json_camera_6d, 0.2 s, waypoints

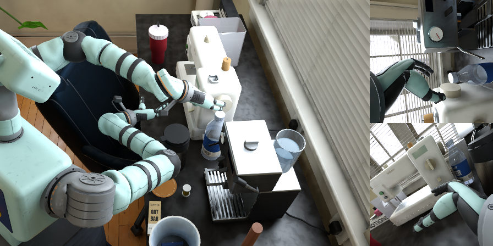R -115 -80 1313, 28 -58 76, 95 28 -13, 81, tips 13 -10 103, 18 89 104, 3 90 105. L 79 -60 1087, 31 3 95, -91 -27 31, 57, tips 13 -5 104, 17 -74 105, 4 -74 105. Camera 1082, 8 -64 -77
{"right": {"position": [-0.115, -0.080, 1.313], "rotation": [0.137, -0.763, -0.632, 0.951, 0.280, -0.132], "gripper": 0.081, "thumb": [0.013, -0.010, 0.103], "index": [0.018, 0.089, 0.104], "middle": [0.003, 0.090, 0.105]}, "left": {"position": [0.079, -0.060, 1.087], "rotation": [-0.263, 0.963, 0.054, -0.913, -0.267, 0.307], "gripper": 0.057, "thumb": [0.013, -0.005, 0.104], "index": [0.017, -0.074, 0.105], "middle": [0.004, -0.074, 0.105]}}

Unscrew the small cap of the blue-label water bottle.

{"right": {"position": [-0.115, -0.080, 1.313], "rotation": [0.136, -0.764, -0.631, 0.951, 0.279, -0.132], "gripper": 0.081, "thumb": [0.013, -0.010, 0.103], "index": [0.018, 0.089, 0.104], "middle": [0.003, 0.090, 0.105]}, "left": {"position": [0.086, -0.046, 1.093], "rotation": [-0.378, 0.920, 0.100, -0.878, -0.390, 0.277], "gripper": 0.055, "thumb": [0.013, -0.005, 0.104], "index": [0.017, -0.073, 0.105], "middle": [0.004, -0.074, 0.105]}}
